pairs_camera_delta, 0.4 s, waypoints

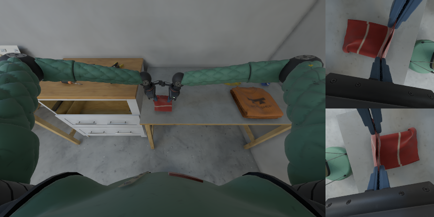R 46 -62 826, -26 54 80, 0 -83 56, 3. L -52 -71 833, 29 53 79, 0 83 -56, 3. Base. Head 0 53. Camera 1553, 0 -60 -80

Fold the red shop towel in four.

R: position x=+2 y=-31 z=+25 rotation rx=-15.4 ry=-0.1 rz=+0.0 grip=-2 | L: position x=+2 y=-31 z=+26 rotation rx=-15.4 ry=+0.1 rz=-0.1 grip=-3 | base forward=+0 left=+0 turn_left=+0.0 | head pan=-0.1 tilt=+0.0
